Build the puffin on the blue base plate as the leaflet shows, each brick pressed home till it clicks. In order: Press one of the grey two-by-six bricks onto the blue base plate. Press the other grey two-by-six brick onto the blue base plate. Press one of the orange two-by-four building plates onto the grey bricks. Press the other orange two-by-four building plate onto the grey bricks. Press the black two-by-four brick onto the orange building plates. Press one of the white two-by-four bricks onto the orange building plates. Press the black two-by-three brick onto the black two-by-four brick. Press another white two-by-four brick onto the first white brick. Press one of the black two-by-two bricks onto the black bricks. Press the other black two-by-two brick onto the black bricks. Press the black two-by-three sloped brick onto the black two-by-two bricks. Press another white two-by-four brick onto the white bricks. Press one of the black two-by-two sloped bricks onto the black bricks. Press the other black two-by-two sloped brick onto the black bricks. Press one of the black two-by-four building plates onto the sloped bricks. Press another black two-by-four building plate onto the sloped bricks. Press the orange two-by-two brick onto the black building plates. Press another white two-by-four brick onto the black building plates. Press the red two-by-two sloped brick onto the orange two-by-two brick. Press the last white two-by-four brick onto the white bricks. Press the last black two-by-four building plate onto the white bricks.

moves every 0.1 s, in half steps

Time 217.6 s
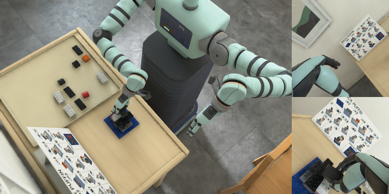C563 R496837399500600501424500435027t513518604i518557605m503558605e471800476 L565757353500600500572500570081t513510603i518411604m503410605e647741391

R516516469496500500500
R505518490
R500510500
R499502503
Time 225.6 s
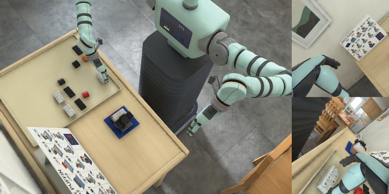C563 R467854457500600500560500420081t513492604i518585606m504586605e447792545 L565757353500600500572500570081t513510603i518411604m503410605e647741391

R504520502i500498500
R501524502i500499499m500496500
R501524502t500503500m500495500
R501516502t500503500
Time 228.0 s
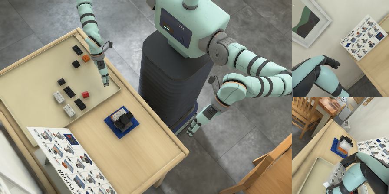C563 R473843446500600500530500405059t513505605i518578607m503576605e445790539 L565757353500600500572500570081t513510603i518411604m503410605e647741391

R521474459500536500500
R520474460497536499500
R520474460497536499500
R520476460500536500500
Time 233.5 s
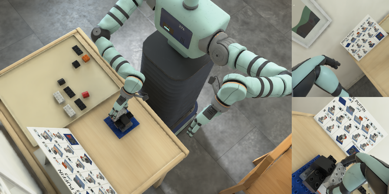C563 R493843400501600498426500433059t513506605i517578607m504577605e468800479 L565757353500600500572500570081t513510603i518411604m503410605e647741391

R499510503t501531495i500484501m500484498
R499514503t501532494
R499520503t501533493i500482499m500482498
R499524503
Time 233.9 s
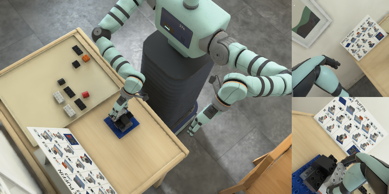C563 R493845400500600498425499433058t513506605i517577607m503576605e468800479 L565757354500600500572500570081t513510603i518411604m503410605e647741391

R499524503502500499500t502534493i500481499m500484498
hold
hold
R499512503
R499504503
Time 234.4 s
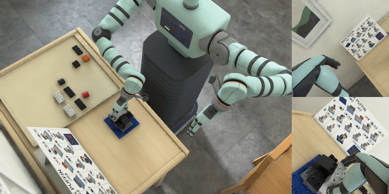C563 R493845400500600498425499433058t513506605i517576606m503576605e468801479 L565757353500600500572500570081t513510603i518411604m503410605e647741391

R499500503
R500496504
R500496504
hold
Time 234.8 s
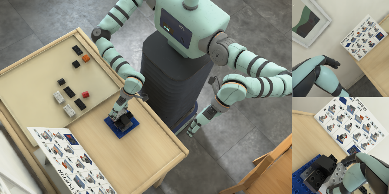C563 R493845400501600499425500433058t513506605i517576606m503576605e468801479 L565757353500600500572500570081t513510603i518411604m503410605e647741391

hold
R500496504t501518499i500491501m500492500
R499494503t500499500i500499500m500499500
Ri500501500m500501500
R501494502t500499500i500502500m500502500
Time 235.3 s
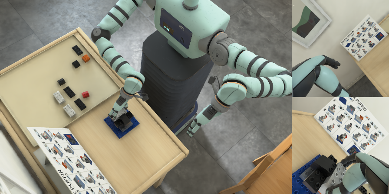C563 R493844400501600499425500433062t513503605i517577606m503577605e468800479 L565757353500600500572500570081t513510603i518411604m503410605e647741391

R502492503t500499500i500502500m500502500
R500490504t500498500i500502500m500503500
R499484503t500490499i500507499m500507500
R499476503i500508498
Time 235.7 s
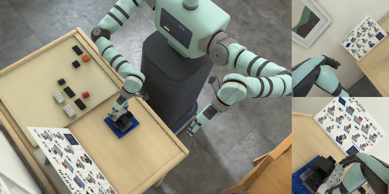C563 R493842400501600499426500433073t513498604i517584606m503583605e468800479 L565757353500600500572500570081t513510603i518411604m503410605e647741391

R499468503t500494500i500506498m500503500
R501464502t500499500i500502499
R501470502
R500480504i500498501
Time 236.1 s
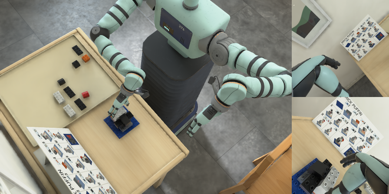C563 R493836400501600499425500433078t513495604i518587605m503584605e467797478 L565757353500600500572500570081t513510603i518411604m503410605e647741391

R500488504i500497501
R499494503
hold
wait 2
Rm500494500
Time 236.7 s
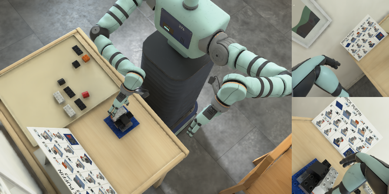C563 R493835400501600499425500433077t513495604i517584606m503584605e467796478 L565757353500600500572500570081t513510603i518411604m503410605e647741391

Rt500498500i498502499m500479495
Rt500496500i496504499m501461479
Rt500495499i496505498m502462465
Rm502475465
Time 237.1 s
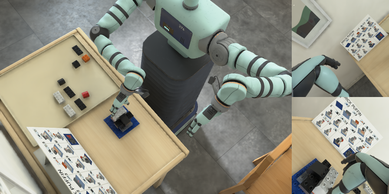C563 R493835400501600499425500433062t512491604i514588604m504542578e467796478 L565757353500600500572500570081t513510603i518411604m503410605e647741391

hold
hold
Rm500500496
Rm500500498
R498498504t500508501i499496500
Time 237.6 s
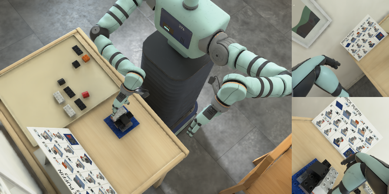C563 R493835400501600499425500433059t512489603i513586605m505537563e467796478 L565757353500600500572500570081t513510603i518411604m503410605e647741391

R487498513t500514501i499491500e488494507
R471496522500502500500t500515501i500489500
R451496535t500507500
R434498546500502500500t500505500i500499499
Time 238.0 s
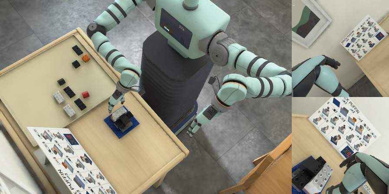C563 R487835404501600499425500434039t513504604i513574606m505537562e462796483 L565757353500600500572500570081t513510603i518411604m503410605e647741391

R424500552t500503500i500499500
R419500555501502502500t500509500i500494500m500500499
R420504557501504502500t500501500i500498500m501500500
R419508555t500506500i500493500m500500499
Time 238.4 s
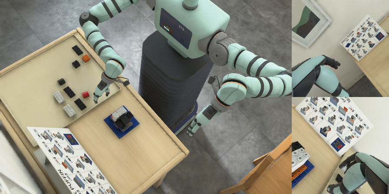C563 R469836416500600499424499435031t513510604i513570605m505537562e452796499 L565757353500600500572500570081t513510603i518411604m503410605e647742391

R419510555502504499500t500497500i500501500m500500501
R419514555i500502500
R419516555501504502500
R420518557
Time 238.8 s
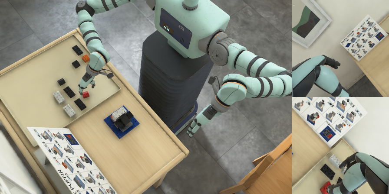C563 R451840428500600500422500437034t513507604i513571605m505537563e447795515 L565757353500600500572500570081t513510603i518411604m503410605e647742391

R420518557500504500500e489488566
R419518555500504500500e492486559
R420518554e496488554
R420518554500504500500
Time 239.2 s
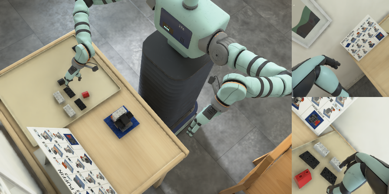C563 R433844440500600500421500439035t513507604i513572605m505537563e445792529 L565757353500600500572500570081t513510603i518411604m503410605e647742391

R422518553
R429522549
R444528539501502502500
R461530529
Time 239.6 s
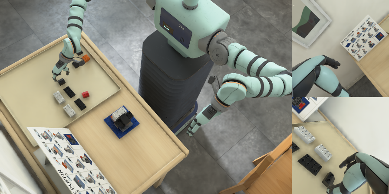C563 R418849449500600500420500440035t513507604i513572605m505537563e445792536 L565757353500600500572500570081t513510603i518411604m503410605e647741391

R478528518
R493520507
R499510503
hold
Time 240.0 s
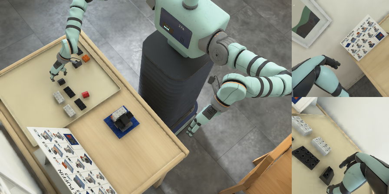C563 R414855452500600501419500441035t513507604i513572605m505537563e446794537 L565757353500600500572500570081t513510603i518411604m503410605e647741391

hold
hold
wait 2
R503498498
hold
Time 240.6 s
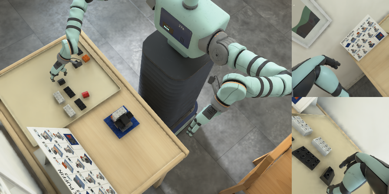C563 R414855451500600500419500441035t513507604i513572605m505537563e446794537 L565757353500600500572500570081t513510603i518411604m503410605e647741391

R501496502
hold
hold
R501508502t500504500i500497500
R501520502t500505500i500495500
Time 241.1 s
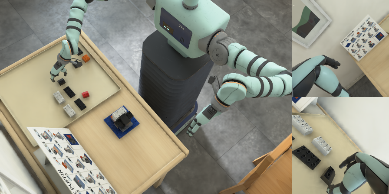C563 R414857451500600501419500441033t513508604i513570605m505537563e446795537 L565757353500600500572500570081t513510603i518411604m503410605e647741391

R502524503497500499500t500505500i500495500
R501522502t500505500i500495500
R501516502500500500500t500504500i500495500
R501508502t500504500i500495500
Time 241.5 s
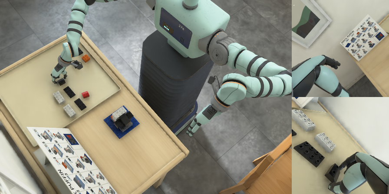C563 R414861451500600500419500441024t513514604i513564605m505537563e447797536 L565757353500600500572500570081t513510603i518411604m503410605e647741391

Rt500504500i500495500
Rt500504500i500495500
Rt500504500i500495500
Rt500504500i500495500
Rt500502499i500497499
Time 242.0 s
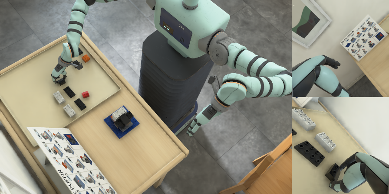C563 R414862451500600500419500441018t513517605i513559606m505537563e447798536 L565757353500600500572500570081t513510603i518411604m503410605e647741391

Rt500508498i501491498m500500498
R501494502t501515497i502485496m500500497
R501480502t501516496i502484495
R504464500500498500500t501517496i502484495m500500497
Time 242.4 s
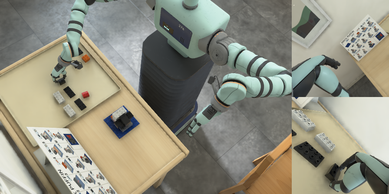C563 R414860451500600500419500441016t513518604i513557605m505537560e447797536 L565757353500600500572500570081t513510603i518411604m503410605e647741391

R520448487500488500500m500500497
R537438472500478500500
R551448457500470500500m500500497
R561464450500464500500e493486474
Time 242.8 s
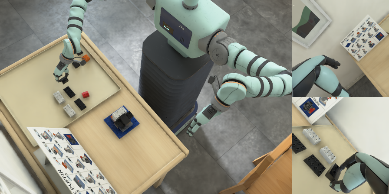C563 R421849445500600500429500429016t513518604i513557605m505537557e445792535 L565757353500600500572500570081t513510603i518411604m503410605e647741391

R563474449499462498500e494490471
R563478449499462498500m500500498e496496467
R559480451499462498500e498498466
R557482455500464500500
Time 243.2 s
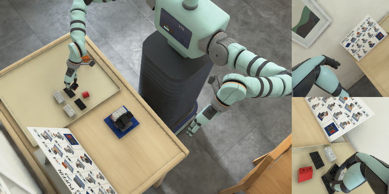C563 R435844434500600500453500412016t513518604i513557605m505537554e445791528 L565757353500600500572500570081t513510603i518411604m503410605e647741391

R557482455500464500500m500501498
R555480456499462498500
R554482457499462498500
R554482457497464499500
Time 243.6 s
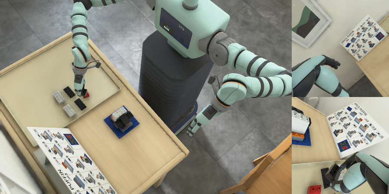C563 R447841423500600500480500402016t513518604i512557605m505538553e445790520 L565757353500600500572500570081t513510603i518411604m503410605e647742391

R554482457497464499500
R552482458500462500500
R554482457500462500500
R555482456499464498500
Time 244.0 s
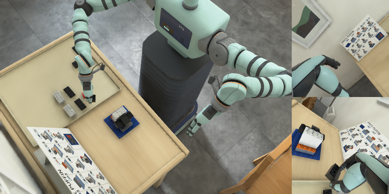C563 R459838413500600500509500400016t513518604i512557605m505538553e447790509 L565757353500600500572500570081t513510603i518411604m503410605e647742391

R555484456499464498500
R554484455500464500500
R558486453498464501500
R562488452498462501500
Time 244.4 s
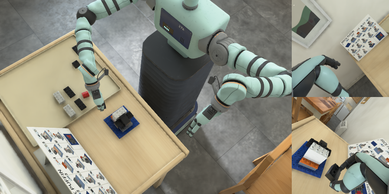C563 R472835402500600500537500407016t513518604i512557605m505538553e451790496 L565757353500600500572500570081t513510603i518411604m503410605e647742391

R564488448499464498500
R566492447499466498500
R560500453498470501500
R550508462498476501500
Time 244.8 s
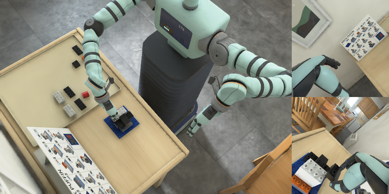C563 R486834390501600500560499420016t513518604i512557605m505538553e462790480 L565757353500600500572500570081t513510603i518411604m503410605e647742391

R531516478498486501500
R514518492
R504510500
hold
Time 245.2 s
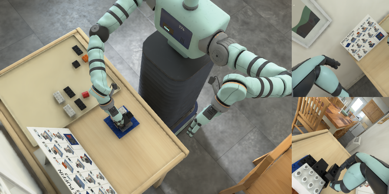C563 R491838387501600500565499424016t513518604i512557605m505538553e467792476 L565757353500600500572500570081t513510603i518411604m503410605e647741391

hold
hold
hold
hold
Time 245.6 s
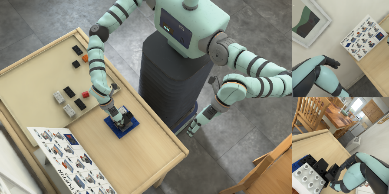C563 R491838387500600499565499424016t513518604i512557605m505538553e467792476 L565757353500600500572500570081t513510603i518411604m503410605e647741391

hold
R499496506
hold
hold
hold
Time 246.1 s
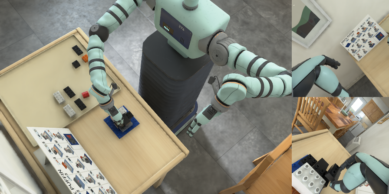C563 R490838387500600499565499424016t513518604i512557605m505538553e466792476 L565757353500600500572500570081t513510603i518411604m503410605e647741391

R499510503502498496500
R499522503504498495500
R502524503503498498500
R502518503
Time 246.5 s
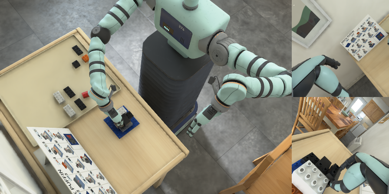C563 R490842387503600502566500425016t513518604i512557605m505538553e469794475 L565757353500600500572500570081t513510603i518411604m503410605e647741391

R500508504
hold
hold
hold
R500498504
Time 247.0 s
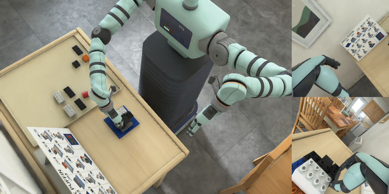C563 R490844387503600502566500425016t513518604i512557605m505538553e469795475 L565757353500600500572500570081t513510603i518411604m503410605e647741391

R500498504500502500500
R500500504
R500502504
R500502504
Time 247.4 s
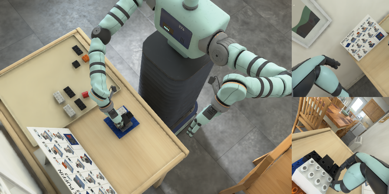C563 R490845387503600502565500424016t513518604i512557605m505538553e469795475 L565757353500600500572500570081t513510603i518411604m503410605e647741391

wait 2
Rt501513497i502488497
Rt501504499i501496499
Rt500499500i500501500
Rt500499500i500501500
Rt500498500i500501500
R501494502t500498500i500502500
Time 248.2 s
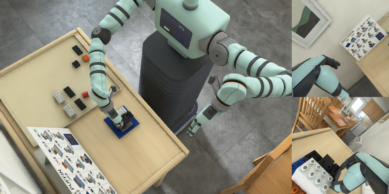C563 R490845388503600502565500424020t512517604i512559605m505538553e469796475 L565757353500600500572500570081t513510603i518411604m503410605e647741391

R501482502t500494500i500506500m500500501
R500472504t500494500i500508500m500499505
R500464504t500496500m500498506
R499462503m500499506
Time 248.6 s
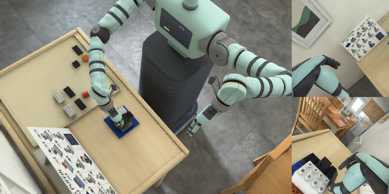C563 R490840388502600502565500424028t512511604i512567605m505536557e467793476 L565757353500600500572500570081t513510603i518411604m503410605e647741391

R499468503m500500505
R500478504
R501486502
Rm500500501
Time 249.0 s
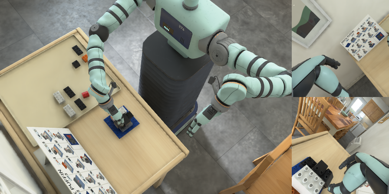C563 R490836387503600502565500424029t512511604i512568605m505536561e467791475 L565757353500600500572500570081t513510603i518411604m503410605e647741391

R500496504
hold
hold
R510500496
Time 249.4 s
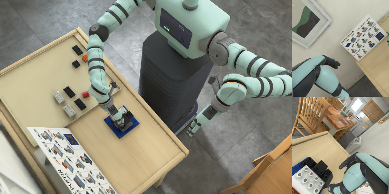C563 R491835388503600502565500424029t512511604i512568605m505536562e466791476 L565757353500600500572500570081t513510603i518411604m503410605e647741391

R520502490498500501500
R528506488497500502500
R528510488498500504500
R517514494
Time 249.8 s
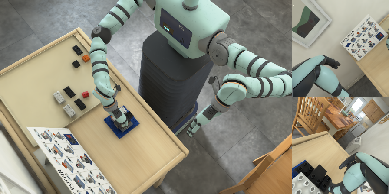C563 R496838384501600501565500424029t512511604i512568605m505536562e470792473 L565757353500600500572500570081t513510603i518411604m503410605e647741391

R507514500498500501500
R500514504
R500514504
R500514504
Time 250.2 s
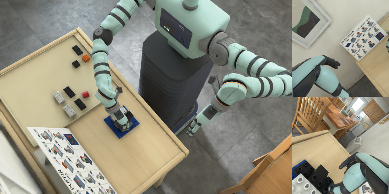C563 R497841384500600500565500424029t512511604i512568605m505536562e471793472 L565757353500600500572500570081t513510603i518411604m503410605e647741391

R499518503
Rt502501501
R498512504
R498498504t503501501e493496504
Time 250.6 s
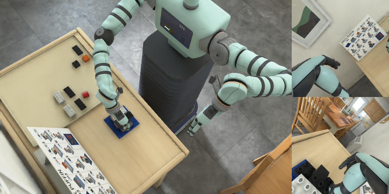C563 R497841384499600501565501424029t511511604i512568605m505536562e472793472 L565757353500600500572500570081t513510603i518411604m503410605e647741391

R498480504
R499462503
R500456504
R501468506t499500500
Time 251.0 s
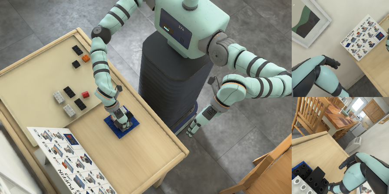C563 R496835384500600501565500424028t514512605i512568605m505536562e469790472 L565757353500600500572500570081t513510603i518411604m503410605e647741391

hold
hold
hold
Rt500499500
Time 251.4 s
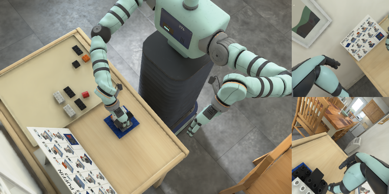C563 R496834384500600500565500424028t513512605i512568605m505536562e469789472 L565757353500600500572500570081t513510603i518411604m503410605e647741391

hold
R497498511500502500500t500495500i500504500
R487498525500508500500t500496500
R471500544500516500500
